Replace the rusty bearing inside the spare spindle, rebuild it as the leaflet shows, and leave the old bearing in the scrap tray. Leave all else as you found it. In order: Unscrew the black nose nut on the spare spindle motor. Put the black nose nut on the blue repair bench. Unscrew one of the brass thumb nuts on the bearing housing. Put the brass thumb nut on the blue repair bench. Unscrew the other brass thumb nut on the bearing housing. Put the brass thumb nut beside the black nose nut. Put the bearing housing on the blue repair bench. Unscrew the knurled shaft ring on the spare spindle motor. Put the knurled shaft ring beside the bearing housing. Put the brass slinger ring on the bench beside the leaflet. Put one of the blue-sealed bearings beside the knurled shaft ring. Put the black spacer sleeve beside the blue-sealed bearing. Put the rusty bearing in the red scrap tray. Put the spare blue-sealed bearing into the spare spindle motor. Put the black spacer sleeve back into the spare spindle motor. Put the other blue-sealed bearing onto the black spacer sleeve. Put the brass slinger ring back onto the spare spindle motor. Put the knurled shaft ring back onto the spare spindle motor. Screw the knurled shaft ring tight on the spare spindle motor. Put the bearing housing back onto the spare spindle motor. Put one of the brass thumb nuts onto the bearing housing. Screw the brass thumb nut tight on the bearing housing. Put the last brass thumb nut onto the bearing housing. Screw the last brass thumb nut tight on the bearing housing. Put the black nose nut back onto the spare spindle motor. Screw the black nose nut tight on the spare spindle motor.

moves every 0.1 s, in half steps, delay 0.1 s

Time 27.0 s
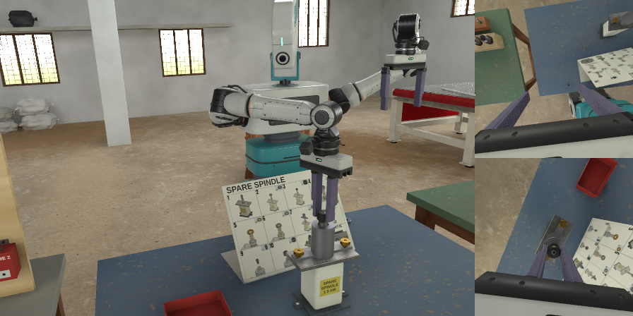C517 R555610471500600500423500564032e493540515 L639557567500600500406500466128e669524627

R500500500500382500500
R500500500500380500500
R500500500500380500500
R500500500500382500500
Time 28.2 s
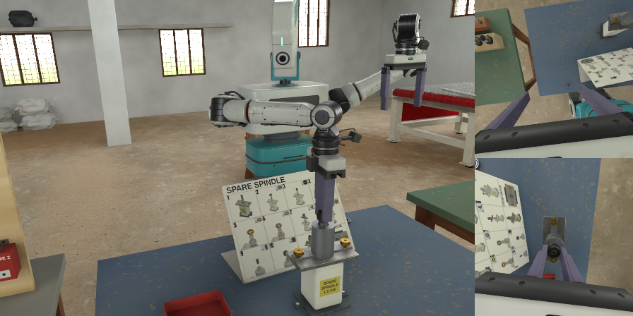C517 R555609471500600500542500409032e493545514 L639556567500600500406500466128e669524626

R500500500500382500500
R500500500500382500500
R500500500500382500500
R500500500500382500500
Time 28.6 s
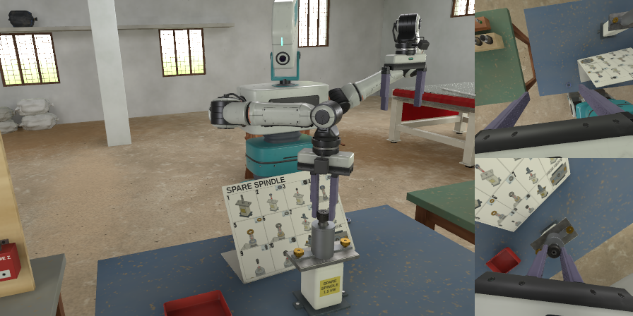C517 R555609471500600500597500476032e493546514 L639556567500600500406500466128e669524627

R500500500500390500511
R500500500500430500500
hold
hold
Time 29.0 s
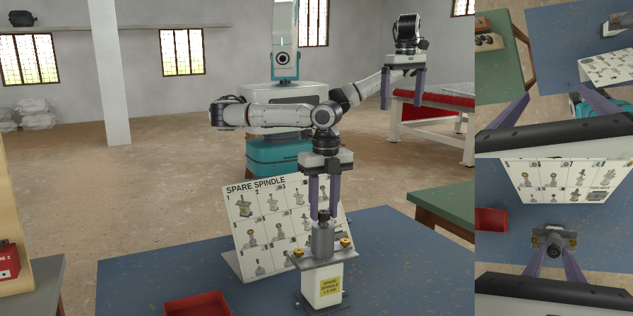C517 R555609471500600500596500529043e493547513 L639556567500600500406500466128e669524627

R500500500500508500500
R500500500500550500500
R500500500500594500500e501488502
R500500500500614500500
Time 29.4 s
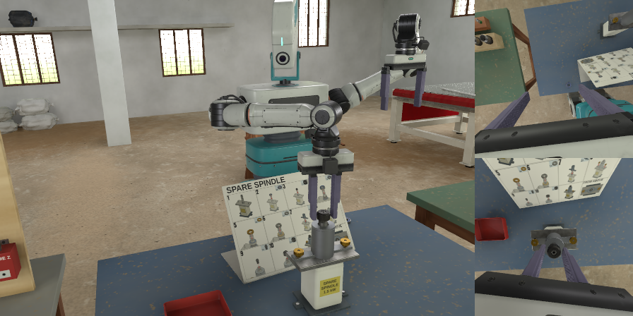C517 R555609471500600500600500492043e493546514 L639556567500600500406500466128e669524627

R500498500500618500500
R501500502500620500500
R500500500500618500500
R500500500500618500500
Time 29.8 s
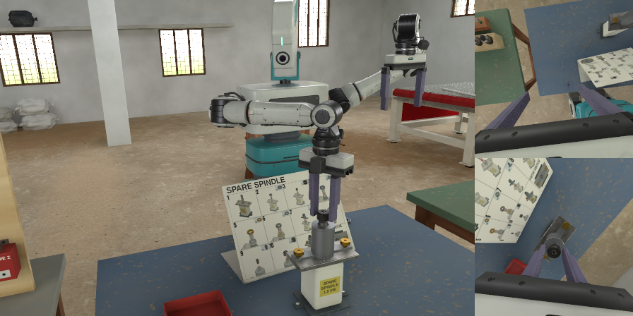C517 R555609471500600500556500417043e493545514 L639556567500600500406500466128e669524627

R500500500500618500500
R500500500500618500500
R500500500498618501500
R500500500498618501500e499484504
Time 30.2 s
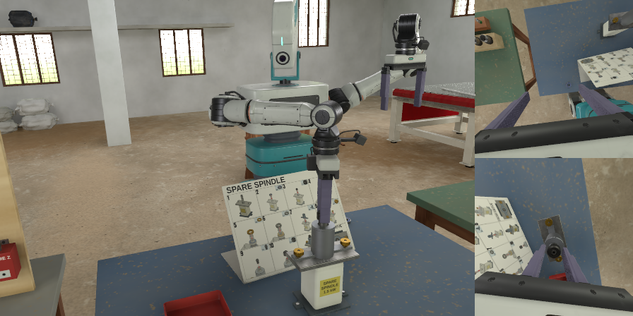C517 R554609471500600500471500404043e493544514 L639556567500600500406500466128e669524627

R502500499499618498500
R502498499499620498500
R500500500500620500500
R500500500500618500500
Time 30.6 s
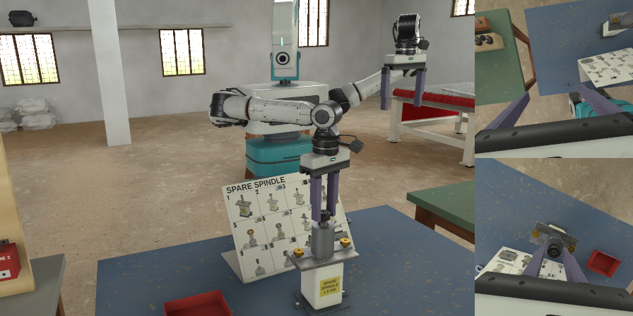C517 R555609471500600500407500464043e493542515 L639556567500600500406500466128e669524627

R500500500500618500500
R500500500500618500500
R500500500500618500500
R500500500500618500500
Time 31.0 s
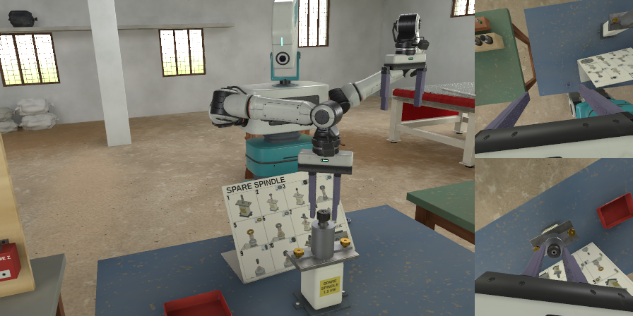C517 R555609471500600500413500550043e493540515 L639556567500600500406500466128e669524627

R501500502500618500500
R500500500500618500500e504484505
R500500500500610500460
R500498500500568500460
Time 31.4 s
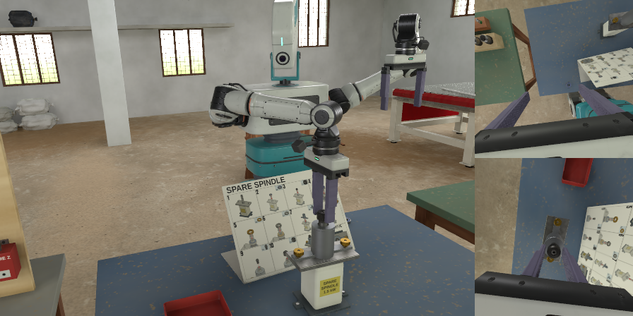C517 R555609471500600500483500598043e494537516 L639556567500600500406500466128e669524626

R500500500500524500460
hold
hold
hold
hold
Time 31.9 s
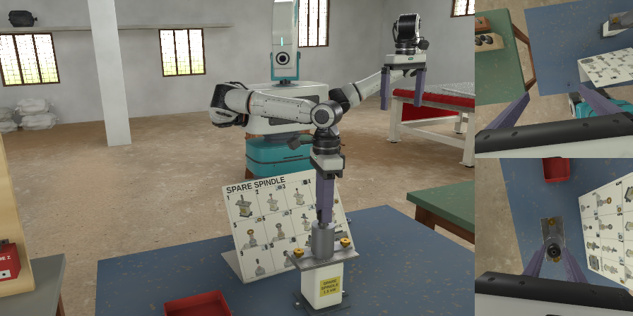C517 R555609471500600500493500600043e494537516 L639556567500600500406500466128e669524626

hold
R500500500500500500468
hold
R500500500500492500500
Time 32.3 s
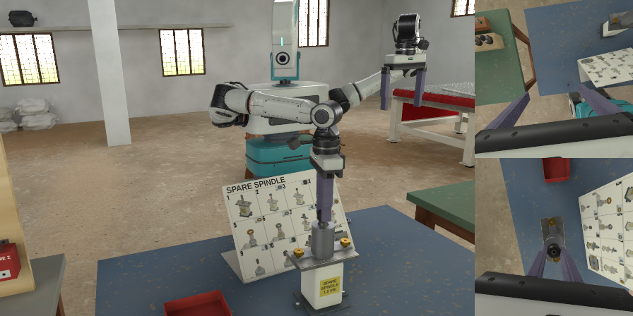C517 R555609471500600500493500600032e494537516 L639556567500600500406500466128e669524627

R500500500500450500500
R500500500500406500500
R500500500500386500500
R500500500500382500500
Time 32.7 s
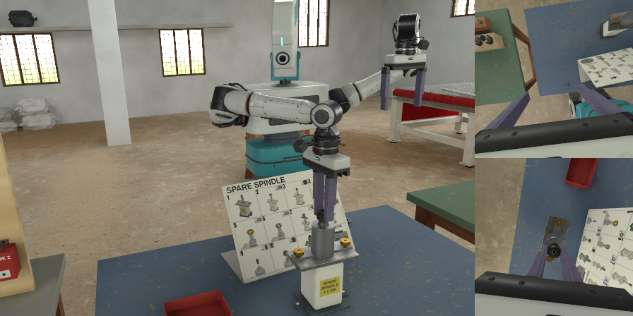C517 R555609471500600500439500579032e494539515 L639556567500600500406500466128e669524627

R500500500500382500500
R500500500500382500500
R500500500500382500500
R500500500500380500500
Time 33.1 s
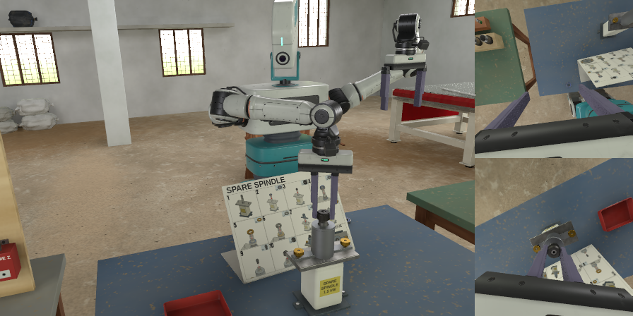C517 R555609471500600500400500502032e493541515 L639556567500600500406500466128e669524627

R500500500500380500500
R500500500500382500500
R500500500500382500500
R500500500500382500500e502500499
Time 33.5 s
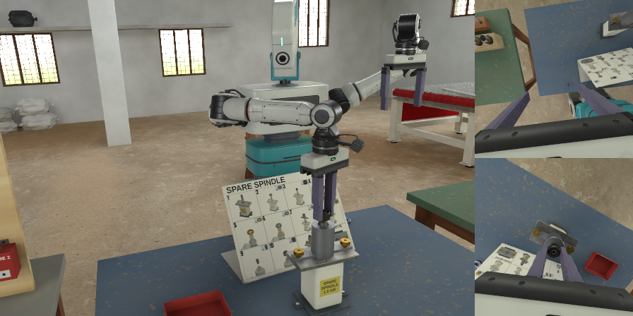C517 R555609471500600500436500423032e493543514 L639556567500600500406500466128e669524627

R500500500500382500500
R502500499500382500500
R502500499500382500500
R502500499500380500500
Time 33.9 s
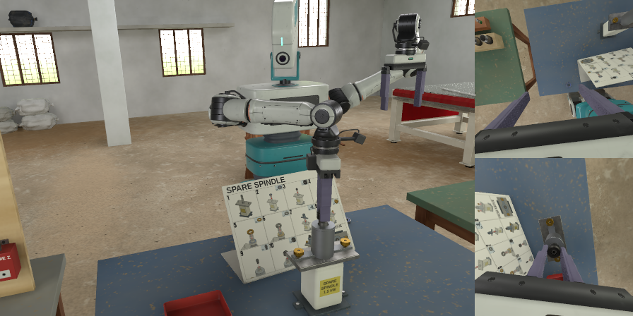C517 R555609471500600500520500402032e493544514 L639556567500600500406500466128e669524626

R500500500500380500500
R501500502500382500500
R501500502500382500500
R501500502500382500500
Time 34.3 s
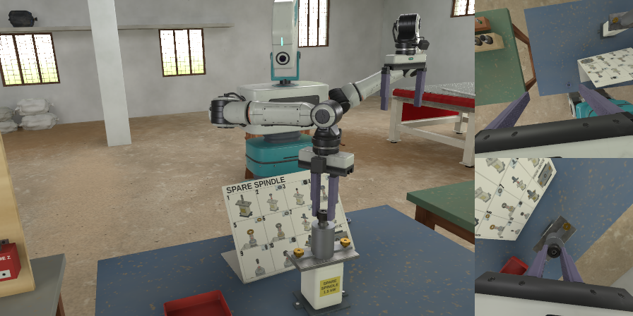C517 R555609471500600500589500455032e493546514 L639556567500600500406500466128e669524627

R501500502500382500500
R501500502500388500500
R501500502500430500500
R501500502500476500500
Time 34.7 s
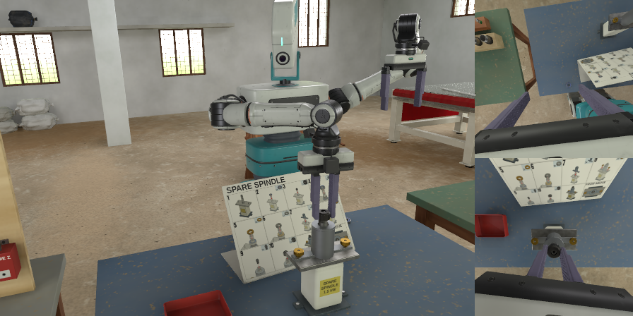C517 R555609471500600500596500527032e493547513 L639556567500600500406500466128e669524627

hold
hold
R501500502500500500511
hold
hold
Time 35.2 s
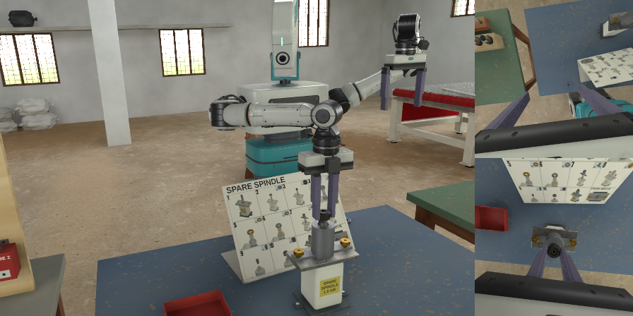C517 R555609471500600500596500529042e493547514 L639556567500600500406500466128e669524627

hold
R499500498500528500500
R499500498500576500500e503492501
R500500500500608500500
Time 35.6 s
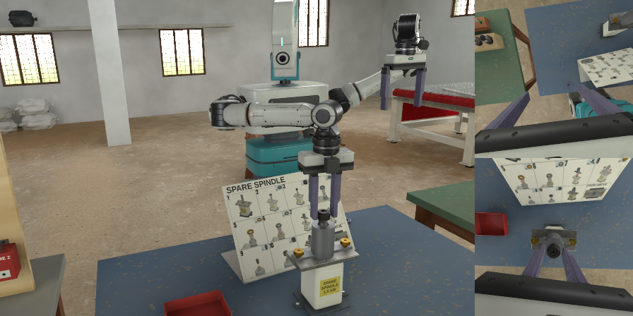C517 R555609471500600500600500503043e493546514 L639556567500600500406500466128e669524627

R500500500500616500500
R500500500499618498500
R500500500499618498500
R498500501500618500500
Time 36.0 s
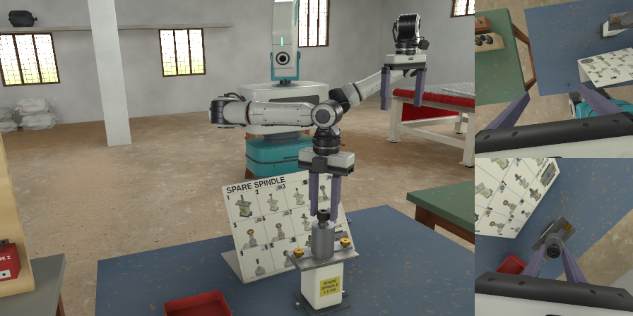C517 R555609471500600500565500424043e493545514 L639556567500600500406500466128e669524627

R500500500500618500500e501486504
R500500500500618500500
R500500500500618500500
R500500500500620500500
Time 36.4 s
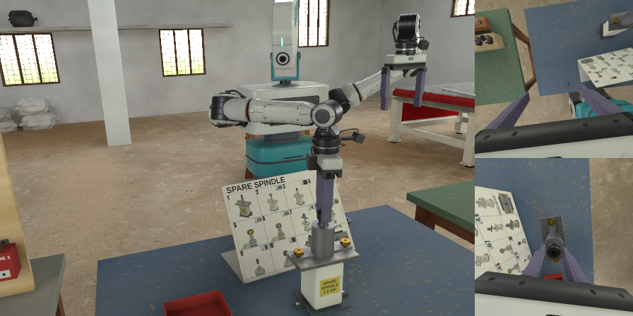C517 R555609471500600500482500402043e493543514 L639556567500600500406500466128e669524626

R500500500499618498500
R500500500499618498500
R500500500500618500500
R500500500500618500500
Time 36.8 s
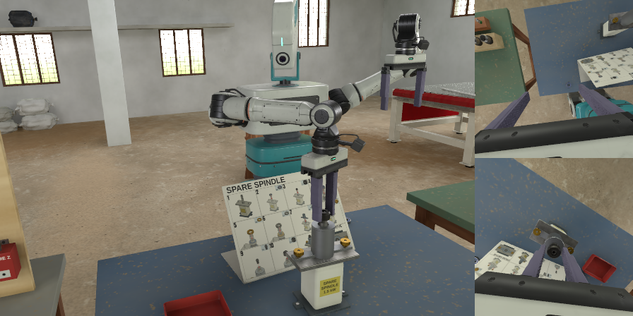C517 R555609471500600500412500453043e493542515 L639556567500600500406500466128e669524626

R500500500500618500500
R500500500500618500500
R500500500500618500500
R500500500500618500500e505486502
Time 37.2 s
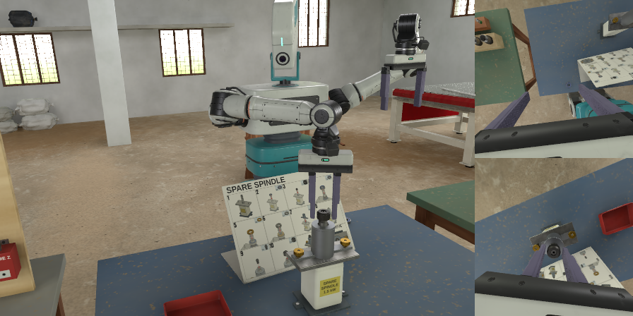C517 R555609471500600500408500540043e493541515 L639556567500600500406500466128e669524626

R500500500500618500500
R500498500500620500500
R500500500500620500500
R500500500500592500460
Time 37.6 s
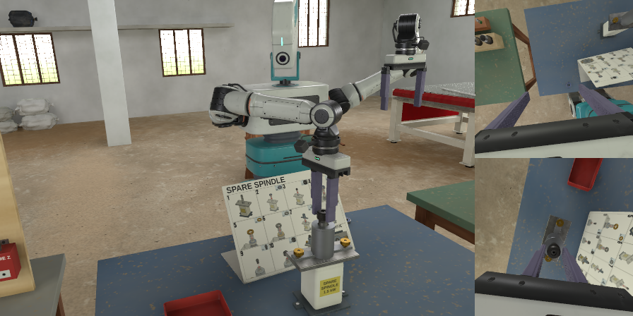C517 R555609471500600500474500597043e494538516 L639557567500600500406500466128e669524626

R501500502500542500460
R500500500500510500460
R500500500500500500464
hold
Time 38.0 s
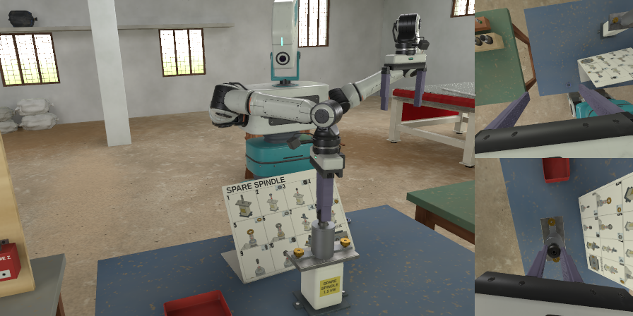C517 R555609471500600499493501600032e494538516 L639556567500600500406500466128e669524626

hold
R500500500502474499500
R500500500502426499500
R500500500500392500500
R500500500500384500500
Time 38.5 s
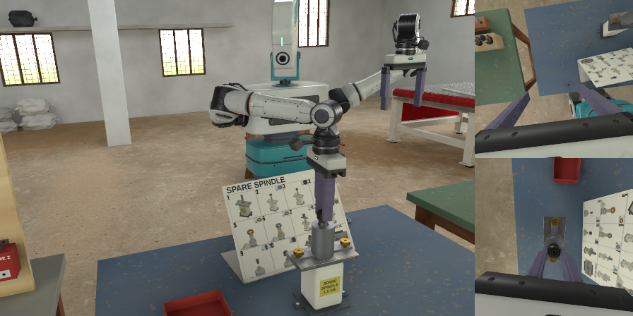C517 R555609471500600500458500591032e493539515 L639556567500600500406500466128e669524627

R500500500500382500500
R500500500500382500500
R500500500500382500500e502502499
R500500500500382500500
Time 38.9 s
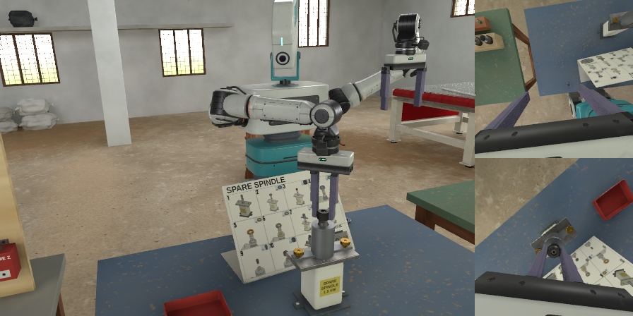C517 R555609471500600500403500524032e493541515 L639556567500600500406500466128e669524626

R500500500500380500500
R500500500500380500500
R500500500500382500500
R500500500500382500500
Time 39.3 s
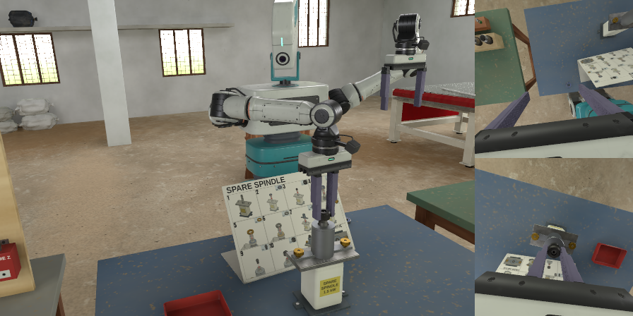C517 R555609471500600500421500439032e493543514 L639556567500600500406500466128e669524626

R500500500500382500500
R500500500500382500500
R500500500500382500500
R500500500500380500500
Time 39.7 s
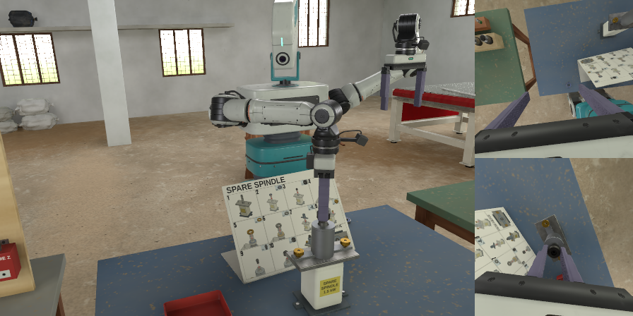C517 R555609471500600500498500400032e493545514 L639556567500600500406500466128e669524626

R500500500500380500500
R500500500500382500500e500498500
R500500500500382500500
R501498502500382500500
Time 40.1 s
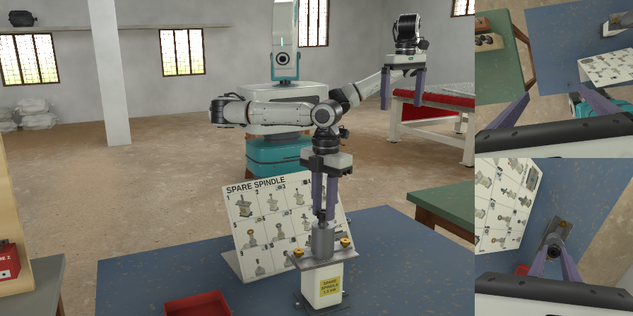C517 R555609471500600500577500436032e493545514 L639556567500600500406500466128e669524627

R501496502500382500500
R500494500500382500500
R500494500500408500500
R500496500500456500500
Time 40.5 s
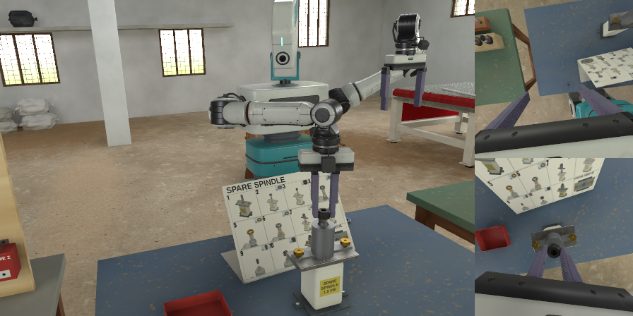C517 R555608471500600500598500518032e493546514 L639557567500600500406500466128e669524627

hold
hold
R500482500500500500500
R498464501500502500500
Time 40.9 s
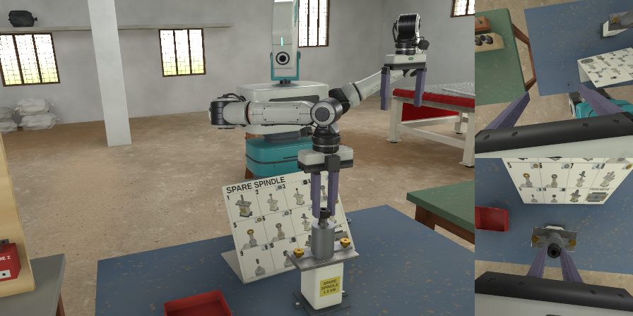C517 R555607471500600500596500528032e493545514 L639556567500600500406500466128e669524627

R488452502500512500500
R471450502500524500500
R441460501500534500500
R412480503500542500500
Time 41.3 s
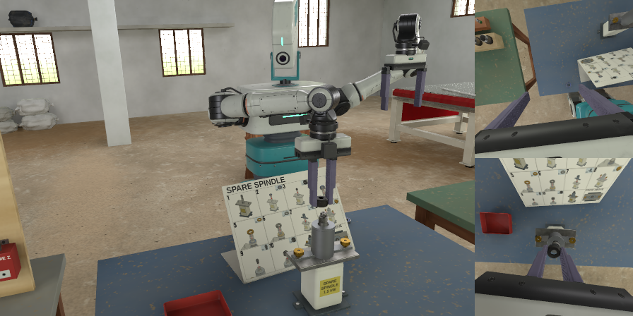C517 R550597472500600500599500516032e487541515 L639557567500600500406500466128e669524627

R389500504502548499500
R377516504503554501500e388504519
R377528504503556501500
R379534506502556499500
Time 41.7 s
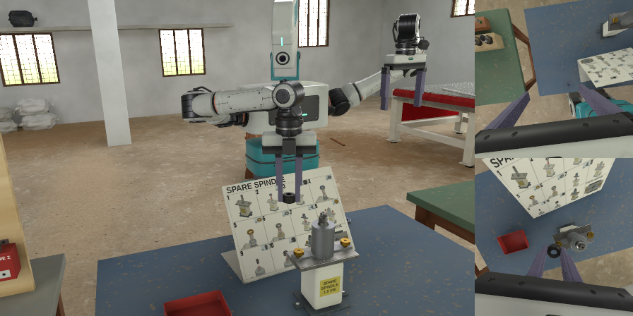C517 R526598472500600500598500478032e463542518 L639557567500600500406500466128e669524626

R379540506501556502500
R381546505501554502500
R385550504501554502500
R385552504502556499500
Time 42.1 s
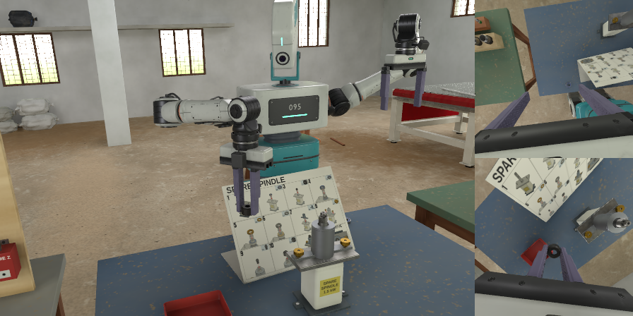C517 R499608473500600500580500440032e443548527 L639556567500600500406500466128e669524627

R387556503500556500500
R387560505500556500500
R389562504501554502500
R393566503501554502500
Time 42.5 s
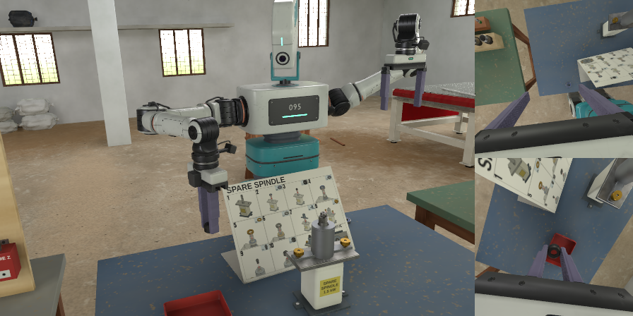C517 R474620474500600500547500412032e430555537 L639556567500600500406500466128e669524627

R396570504500556500500e464518542
R398574504498556501500e469516538
R402578504498554501500e478516529
R408584504498554501500e486516520
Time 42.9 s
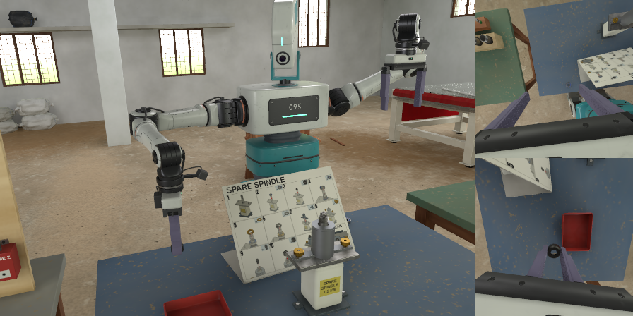C517 R452636475500600500507500400032e424559545 L639556567500600500406500466128e669524627

R414592502498556501500
R423596503501554502500
R442592503501548502500
R462584500498542501500
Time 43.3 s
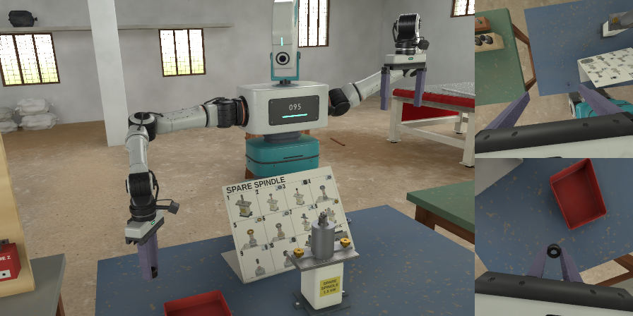C517 R434657476500600501466501406032e424563544 L639556567500600500406500466128e669524627

R481566500498530501500
R491548499498518501500
R499534498498508501500
R500524500
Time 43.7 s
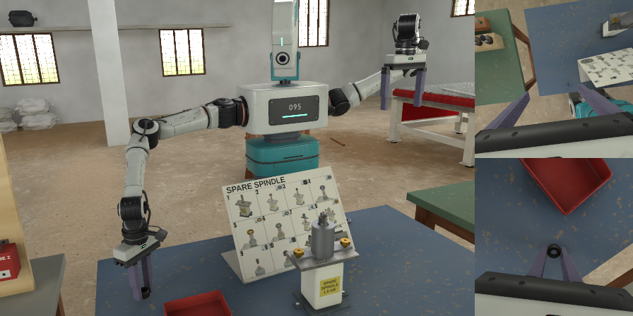C517 R430670476500600500448500415032e427567541 L639556567500600500406500466128e669524627

R502512499
hold
hold
R501504502500500500512
hold
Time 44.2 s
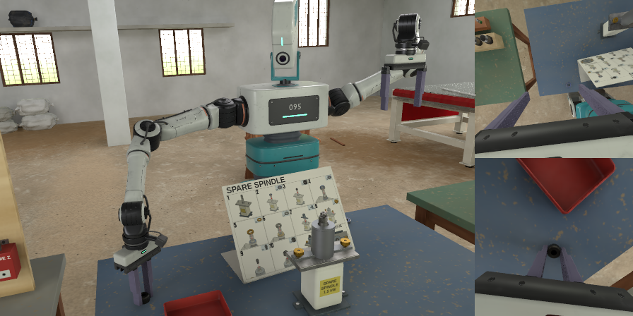C517 R430672476500600500447500415032e427567541 L639557567500600500406500466128e669524626

hold
hold
R502498499
R502482499
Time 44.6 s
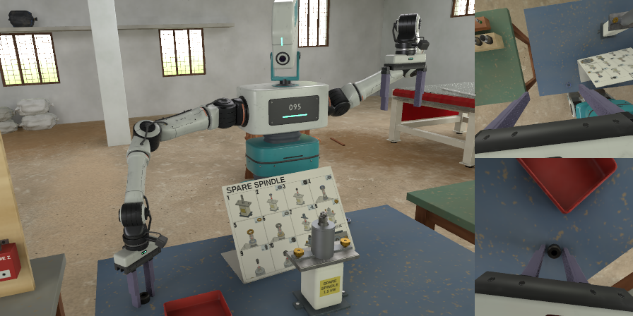C517 R430673476500600500448500415044e427567541 L639556567500600500406500466128e669524626

R502464499500502500491
R508440499500510500500
R519422500500520500500
R540410501502532499500
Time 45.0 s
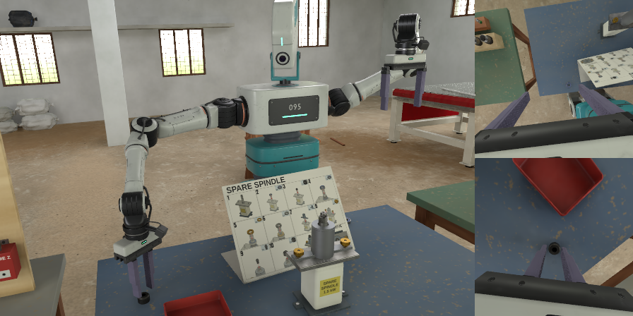C517 R432660476500600499441499419035e424563545 L639556567500600500406500466128e669524626

R561404500502540499500
R574404500500544500500
R583408501500544500500e506476492 Le500500500
R587414502502544499500
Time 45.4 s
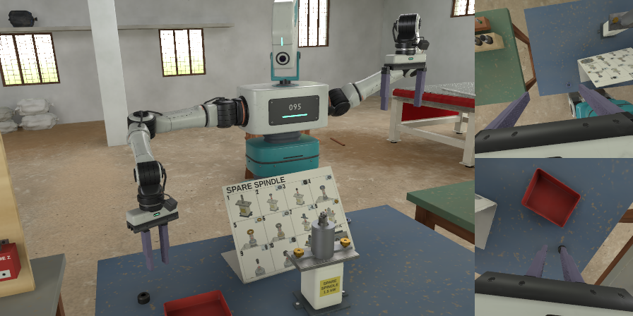C517 R447640476500600499419499442035e423559546 L639556567500600500406500466128e669524626

R591416500502544499500
R596420501502544499500
R597422500502544499500
R598426502502544499500
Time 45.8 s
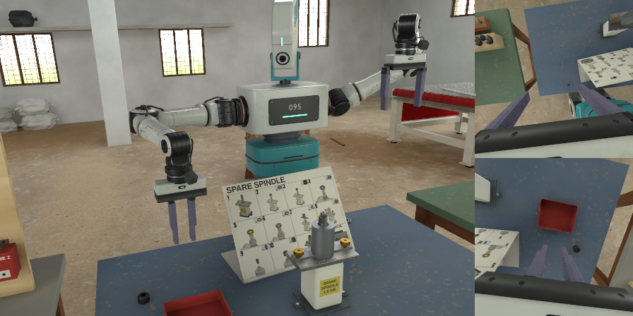C517 R468622476500600500404499472035e428554540 L639556567500600500406500466128e669524626

R600428502502544499500
R604432500500544500500e549466458
R606434502500544500500e557460457
R606438502500544500500e565462456
